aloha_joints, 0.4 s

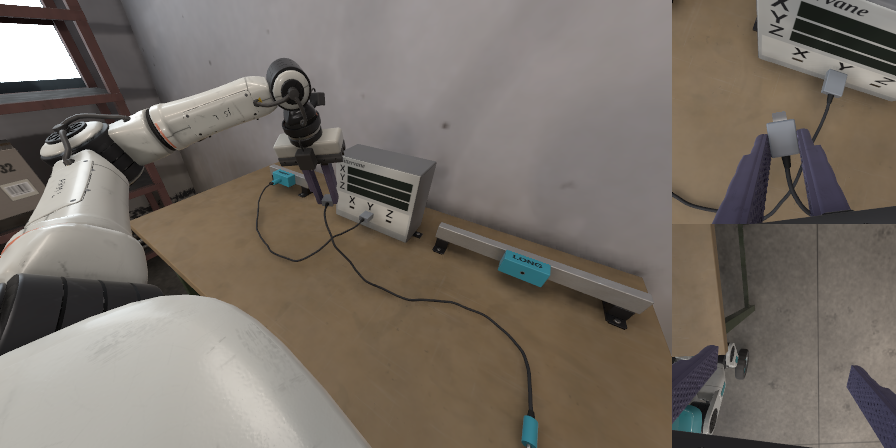R joints 150 0 126 44 26 115 142, 428 -411 415, 0 0 -100, 0 -100 0, 128. L joints 134 83 -116 109 -91 89 -118, 450 453 140, 34 6 -94, 58 -80 16, 27. Torso joints 293. Base. Head 48 36. Camera 129 65 427, 54 60 -59, 74 -67 0
[2.346, 1.448, -2.025, 1.898, -1.583, 1.557, -2.067, 0.21, 2.625, -0.007, 2.206, 0.772, 0.459, 2.005, 2.480, 1.00, 0.293, 0.000, 0.000, 0.000, 0.838, 0.629]

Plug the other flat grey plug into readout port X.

[2.165, 1.390, -2.074, 1.655, -1.470, 1.293, -2.643, 0.00, 2.625, -0.007, 2.206, 0.773, 0.458, 2.005, 2.480, 1.00, 0.293, 0.000, 0.000, 0.000, 0.837, 0.629]
